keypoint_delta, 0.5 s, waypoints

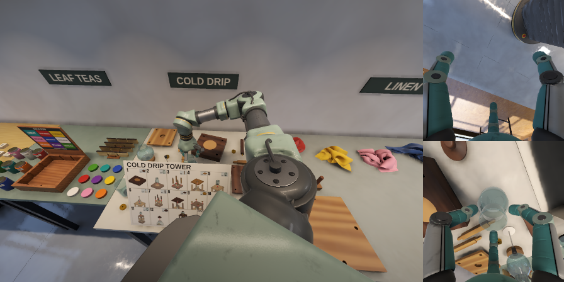R -116 591 493, 0 100 -1, -91 0 -41, 63, tips 0 -40 146, 34 20 147, -34 20 147. L -355 325 -495, 0 100 0, 55 0 84, 142, tips 0 82 147, 71 -41 147, -71 -41 147. Base. Head -57 43. Camera 698, 0 69 73, 100 0 0

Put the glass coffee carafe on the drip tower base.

R500506500496501498505501502t500504500i496497500m504497500 L500500500500500500500500500 B500500500
